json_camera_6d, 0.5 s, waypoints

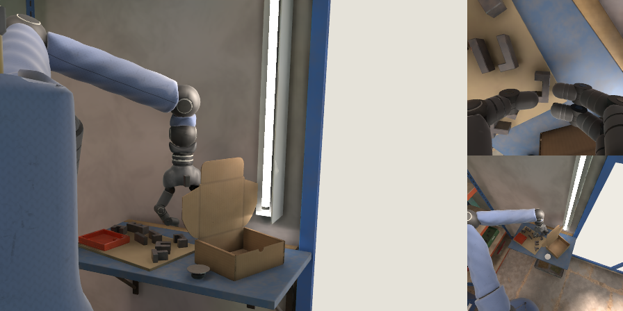R -147 199 1485, -2 99 16, 93 -4 37, 17, tips 0 -20 159, 15 19 160, -15 19 160. Base. Camera 516, 3 -99 -17
{"arm": {"position": [-0.147, 0.199, 1.485], "rotation": [-0.373, -0.161, 0.914, 0.928, -0.039, 0.371], "gripper": 0.017, "thumb": [0.000, -0.020, 0.159], "index": [0.015, 0.019, 0.160], "middle": [-0.015, 0.019, 0.160]}, "base": [0.000, 0.000, 0.000]}

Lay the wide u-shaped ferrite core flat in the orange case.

{"arm": {"position": [-0.148, 0.205, 1.486], "rotation": [-0.372, -0.168, 0.913, 0.928, -0.043, 0.370], "gripper": 0.017, "thumb": [0.000, -0.021, 0.159], "index": [0.015, 0.019, 0.160], "middle": [-0.015, 0.019, 0.160]}, "base": [0.000, 0.000, 0.001]}
